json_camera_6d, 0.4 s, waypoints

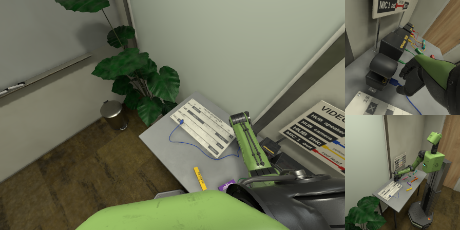R 390 172 812, 3 43 90, 66 67 -34, 27, tips 14 26 124, 22 67 126, 7 68 126, -10 40 64. Base. Head -9 57. Camera 845, 0 -54 -84
{"arm": {"position": [0.390, 0.172, 0.812], "rotation": [0.753, -0.604, 0.263, 0.658, 0.673, -0.339], "gripper": 0.027, "thumb": [0.014, 0.026, 0.124], "index": [0.022, 0.067, 0.126], "middle": [0.007, 0.068, 0.126], "ring": [-0.010, 0.040, 0.064]}, "base": [0.000, 0.000, 0.000], "head": [-0.150, 1.000]}

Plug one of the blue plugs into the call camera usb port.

{"arm": {"position": [0.361, 0.182, 0.777], "rotation": [0.753, -0.605, 0.258, 0.657, 0.671, -0.344], "gripper": 0.027, "thumb": [0.015, 0.026, 0.124], "index": [0.024, 0.067, 0.126], "middle": [0.007, 0.068, 0.126], "ring": [-0.010, 0.040, 0.065]}, "base": [0.000, 0.000, -0.001], "head": [-0.148, 1.000]}
